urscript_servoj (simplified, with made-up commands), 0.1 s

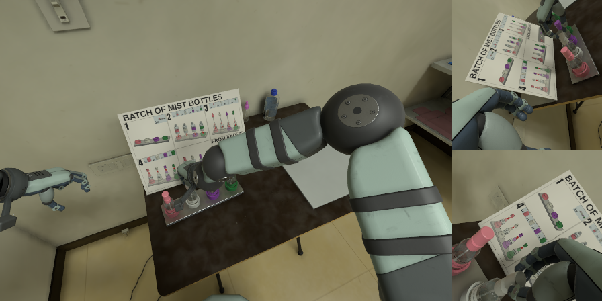R joints 120 -3 56 104 34 19 -21, 465 115 135, 8 6 -100, 79 60 10, 13, tips 12 26 104, 20 52 105, 5 51 105, -9 36 47. L joints 154 99 56 121 83 -10 -92, 379 383 211, -1 0 -100, -87 50 1, 49, tips 12 -8 104, 20 -70 105, 5 -70 105, -8 -34 55. Torso joints 665. Base. Head 0 48. Camera 132 3 661, 67 0 -74, 0 -100 0
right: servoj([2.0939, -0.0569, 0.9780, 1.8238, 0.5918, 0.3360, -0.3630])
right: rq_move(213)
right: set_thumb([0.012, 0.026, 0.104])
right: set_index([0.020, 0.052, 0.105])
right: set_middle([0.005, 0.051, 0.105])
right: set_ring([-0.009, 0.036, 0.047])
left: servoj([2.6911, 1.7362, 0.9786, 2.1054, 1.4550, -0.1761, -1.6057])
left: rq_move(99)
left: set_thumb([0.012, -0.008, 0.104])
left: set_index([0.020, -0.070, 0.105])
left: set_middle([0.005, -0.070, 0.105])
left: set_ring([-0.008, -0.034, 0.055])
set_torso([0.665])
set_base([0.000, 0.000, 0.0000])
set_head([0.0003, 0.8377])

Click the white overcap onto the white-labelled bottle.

right: servoj([2.0861, -0.0630, 0.9736, 1.8190, 0.5885, 0.3424, -0.3643])
right: rq_move(254)
right: set_thumb([0.013, 0.036, 0.101])
right: set_index([0.019, 0.046, 0.104])
right: set_middle([0.005, 0.047, 0.103])
left: rq_move(98)
set_base([0.000, 0.000, 0.0004])
